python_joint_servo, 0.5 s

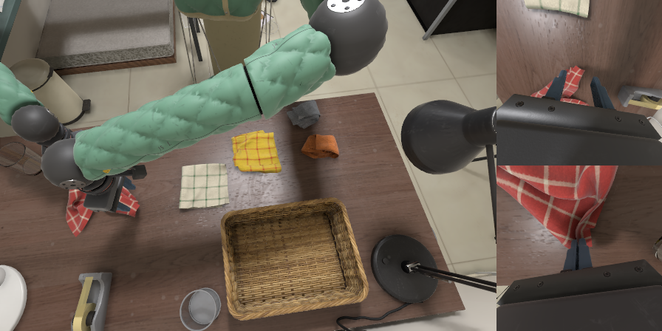R joints 96 56 -116 110 -95 68 28, 710 -320 26, 0 0 -100, 44 -90 0, 2. L joints 97 14 -107 83 98 -75 -18, 836 -101 133, 0 0 -100, 100 8 0, 46. Torso joints 593. Base. Camera 970 232 740, -39 -6 -92, -13 99 -1
right.servo_j([1.669, 0.978, -2.032, 1.922, -1.660, 1.189, 0.491])
right.gripper.move(0.002)
left.servo_j([1.691, 0.239, -1.864, 1.447, 1.713, -1.316, -0.319])
left.gripper.move(0.046)
torso.move(0.593)
base.move(0.000, 0.000, 0.000)

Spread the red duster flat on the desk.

right.servo_j([1.662, 0.945, -2.024, 1.910, -1.654, 1.189, 0.490])
right.gripper.move(0.000)
left.servo_j([1.694, 0.270, -1.870, 1.466, 1.712, -1.315, -0.306])
base.move(0.000, 0.000, -0.027)
